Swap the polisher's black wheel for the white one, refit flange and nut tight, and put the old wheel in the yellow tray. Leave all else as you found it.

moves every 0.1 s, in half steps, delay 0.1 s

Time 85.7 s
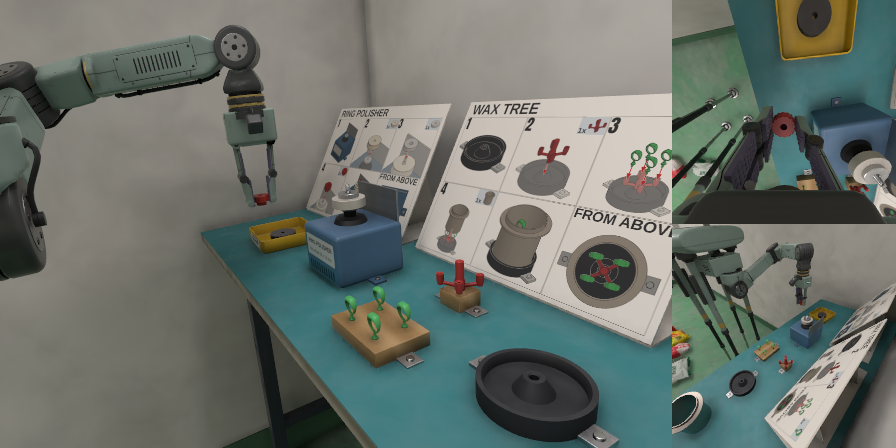C517 R462534438500600499593500537027e373487427

R569450483500460500500e571478513
R579462480500460500500e583490518
R591476478500462500500e591492516
R601488475502464500500e601502517
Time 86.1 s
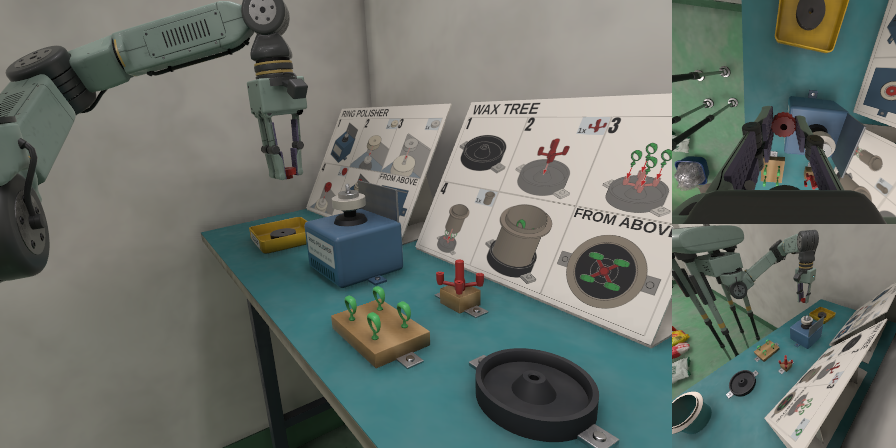C517 R481525434500600499577501564027e390483430

R601498473502468500500e599506512
R591508476500474500500e588504504
R567514483500484498500
R542522490502492498500
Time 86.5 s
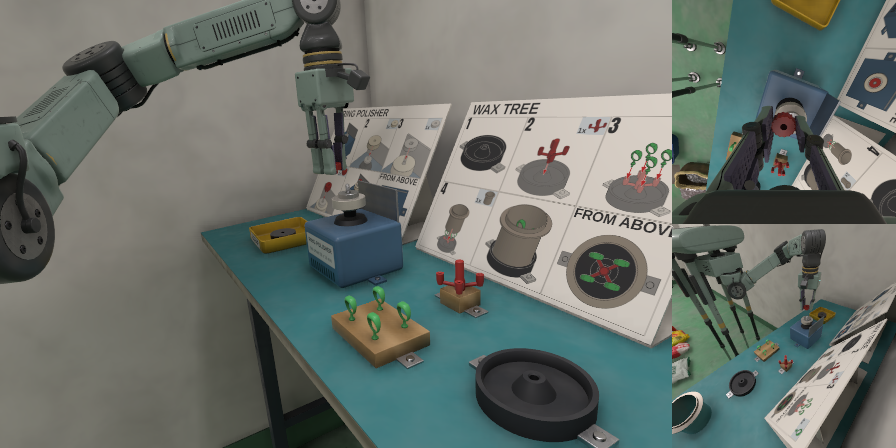C517 R497526429499600499566501575027e408484431

R516522497
R504512500
R500502500
hold
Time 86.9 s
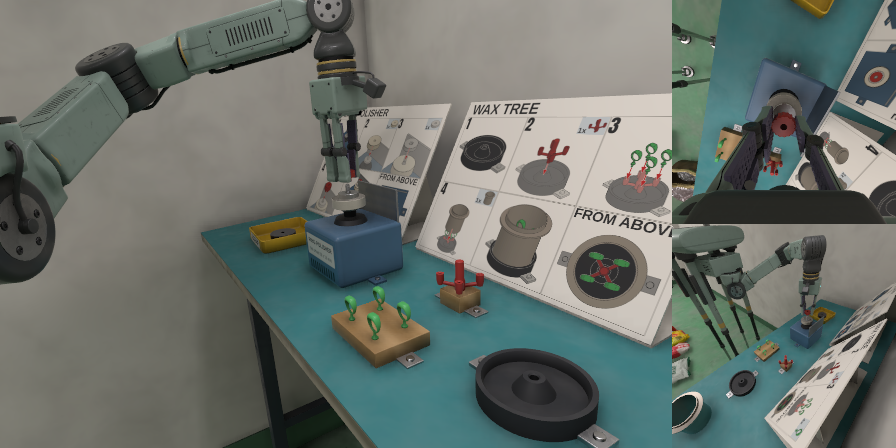C517 R499529429500600500565500576027e410485432

hold
R500502500
R500504500
R500508500
R500508500
R500510500
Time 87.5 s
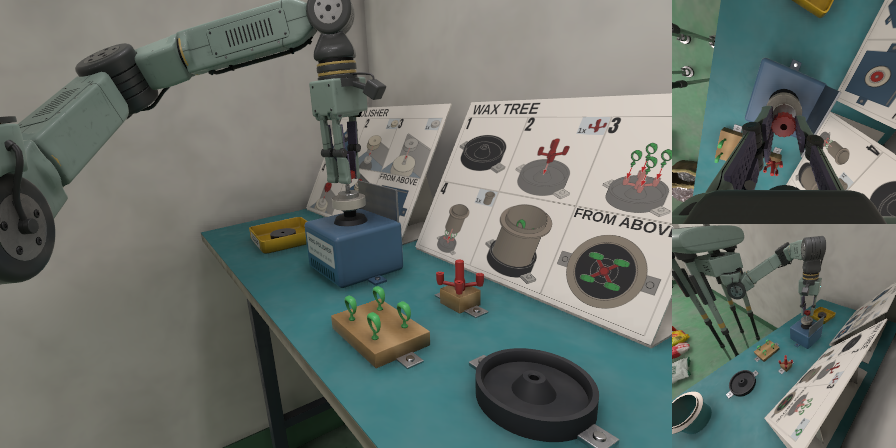C517 R499530429500600500565500576027e410485432

R500510500
R500512500
R500510500
R500508500
